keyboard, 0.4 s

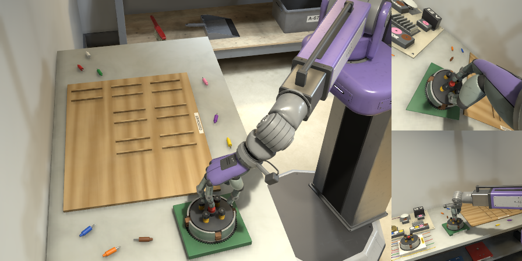R 61 884 736, 0 100 0, -100 0 -5, 36, tips 15 26 122, 24 69 123, 7 85 126, -8 31 78, -18 32 71. Base. Camera 1847, 0 67 74, 100 0 0

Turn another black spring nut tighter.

> a5 f7 w18 e6 x8 middle -1 -11 -2
